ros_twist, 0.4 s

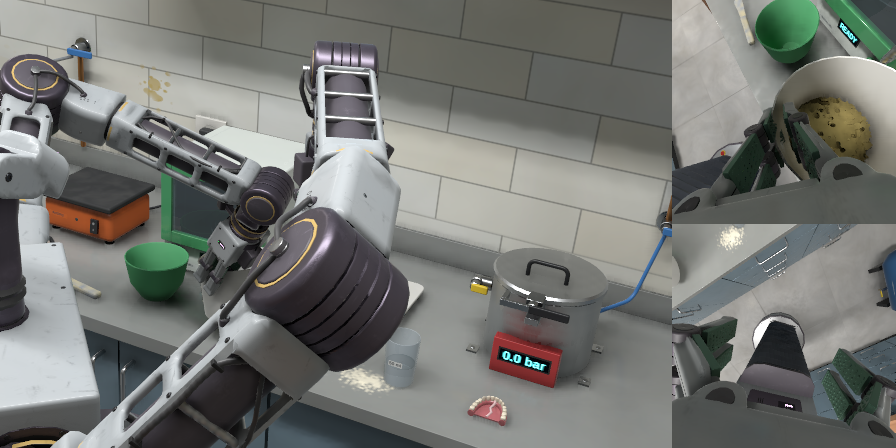R 425 65 402, 0 0 -100, 0 -100 0, 112. L 388 508 134, -27 45 -85, 86 51 -1, 11. Camera 21 -925 929, 35 84 -42, 93 -35 8

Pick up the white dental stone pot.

right_twist: {linear: {x: 0.003, y: -0.001, z: 0.000}, angular: {x: 0.00, y: 0.00, z: 0.00}}
right_gripper: {position: 0.112}
left_twist: {linear: {x: -0.039, y: 0.038, z: 0.024}, angular: {x: -0.27, y: -0.16, z: -0.01}}
left_gripper: {position: 0.000}
